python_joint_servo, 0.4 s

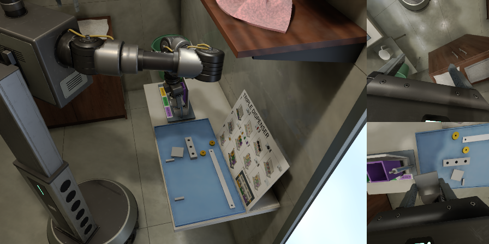R joints 80 64 -99 130 -81 -22 16, 377 -404 1050, 10 -9 -99, -66 -75 0, 55. L joints 125 37 -126 98 -73 25 147, 540 329 1261, 0 0 -100, 0 100 0, 110. Torso joints 936. Camera -493 -888 1941, 62 32 -72, 47 -88 1
right.servo_j([1.395, 1.123, -1.724, 2.261, -1.414, -0.390, 0.284])
right.gripper.move(0.055)
left.servo_j([2.179, 0.637, -2.199, 1.713, -1.268, 0.439, 2.561])
left.gripper.move(0.110)
torso.move(0.936)

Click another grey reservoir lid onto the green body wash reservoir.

right.servo_j([1.672, 0.814, -1.999, 2.111, -1.293, -0.243, 0.490])
right.gripper.move(0.044)
left.servo_j([2.178, 0.638, -2.199, 1.713, -1.267, 0.438, 2.561])
